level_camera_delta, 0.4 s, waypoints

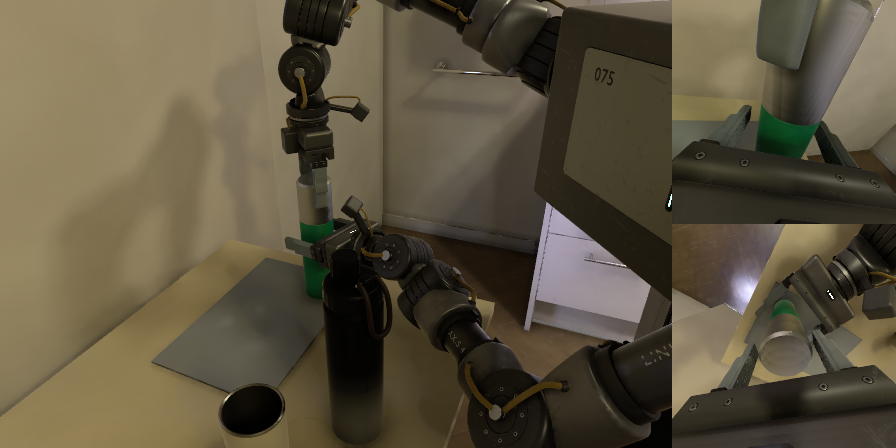R -54 363 784, 0 100 0, 31 0 -95, 76. L -64 452 792, -72 14 68, 69 0 73, 88. Base. Camera 580, -2 48 88, 100 4 0

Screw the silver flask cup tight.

R500457500500500500500 L528487475500499500500 B500500500
